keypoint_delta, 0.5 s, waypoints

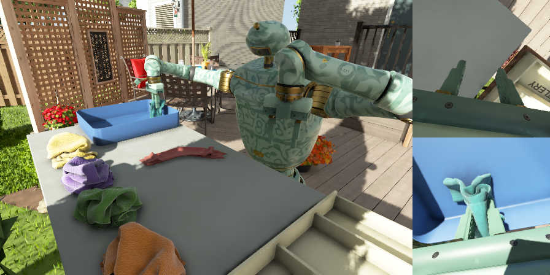R -264 341 1237, 1 100 1, -63 0 78, 19. L 208 260 591, 0 100 0, 86 0 -51, 50. Base. Camera 1232, 0 39 92, 100 -1 0

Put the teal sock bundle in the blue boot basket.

R491488509498500505503500497 L500500500 B500500500
